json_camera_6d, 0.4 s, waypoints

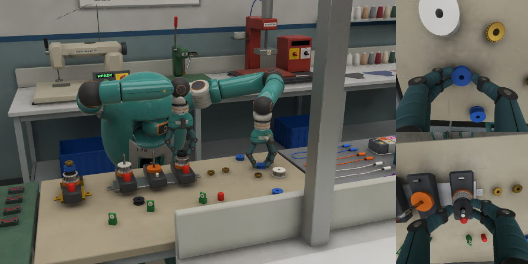R -61 68 1566, 1 95 33, 96 -11 27, 29, tips 0 -24 145, 12 23 146, -12 23 146. L 246 123 1686, 1 95 32, -96 11 -27, 31, tips 0 25 145, 12 -23 146, -12 -23 146. Base. Camera 688, -1 -95 -33
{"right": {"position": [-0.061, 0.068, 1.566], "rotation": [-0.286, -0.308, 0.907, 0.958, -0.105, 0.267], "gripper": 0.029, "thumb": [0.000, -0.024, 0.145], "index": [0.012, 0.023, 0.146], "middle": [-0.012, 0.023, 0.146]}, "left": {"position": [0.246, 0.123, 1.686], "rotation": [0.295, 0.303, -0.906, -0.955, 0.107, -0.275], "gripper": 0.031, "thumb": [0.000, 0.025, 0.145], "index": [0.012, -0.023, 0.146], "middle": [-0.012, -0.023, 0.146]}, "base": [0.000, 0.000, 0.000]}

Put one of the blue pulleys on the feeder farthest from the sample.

{"right": {"position": [-0.061, 0.075, 1.568], "rotation": [-0.287, -0.308, 0.907, 0.958, -0.107, 0.267], "gripper": 0.033, "thumb": [0.000, -0.026, 0.145], "index": [0.012, 0.025, 0.146], "middle": [-0.012, 0.026, 0.146]}, "left": {"position": [0.242, 0.112, 1.681], "rotation": [0.295, 0.303, -0.906, -0.955, 0.107, -0.275], "gripper": 0.014, "thumb": [0.000, 0.008, 0.140], "index": [0.012, -0.010, 0.142], "middle": [-0.012, -0.010, 0.142]}, "base": [0.000, 0.000, 0.000]}
